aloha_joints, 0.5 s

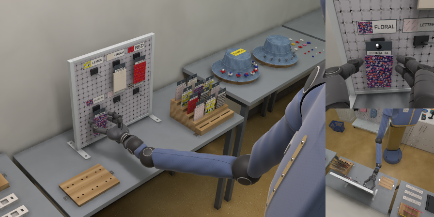R joints 16 18 -6 66 27 -2 117, 992 -597 920, 89 -46 0, -46 -88 -11, 88, tips 0 -56 177, 15 54 178, -15 55 178. Torso joints 914. Base. Camera 221 834 2076, 26 -79 -56, -94 -34 5
[0.287, 0.316, -0.110, 1.160, 0.473, -0.028, 2.041, 0.58, 0.000, -0.056, 0.177, 0.015, 0.054, 0.178, -0.015, 0.055, 0.178, 0.914, 0.000, 0.000, 0.000]

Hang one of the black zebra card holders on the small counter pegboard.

[0.154, 0.320, -0.101, 1.342, 0.508, -0.078, 2.016, 0.58, 0.000, -0.057, 0.177, 0.015, 0.055, 0.178, -0.015, 0.054, 0.178, 0.914, 0.000, 0.000, 0.000]
